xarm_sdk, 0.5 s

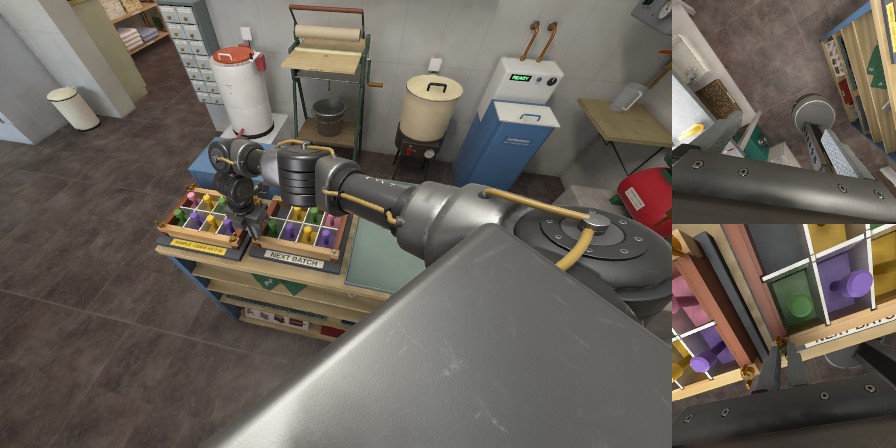R 635 -108 953, 0 0 -100, -83 -55 0, 10. L 414 481 1358, 0 0 -100, 0 -100 0, 110. Base. Head -36 53. Camera 110 -44 1607, 49 -36 -80, -59 -81 0
right.set_servo_cartesian([635.1, -108.5, 953.0, -179.7, 0.0, -56.3])
right.set_gripper_position(80)
left.set_servo_cartesian([414.4, 481.0, 1358.5, 180.0, 0.0, 0.0])
left.set_gripper_position(850)
base.move(0.0, 0.0, 0.0)
head.move(-36.1, 52.8)

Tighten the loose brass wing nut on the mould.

right.set_servo_cartesian([635.0, -109.2, 952.8, -180.2, -0.2, -56.8])
right.set_gripper_position(3)
left.set_servo_cartesian([414.3, 481.0, 1358.5, 180.0, 0.0, 0.0])
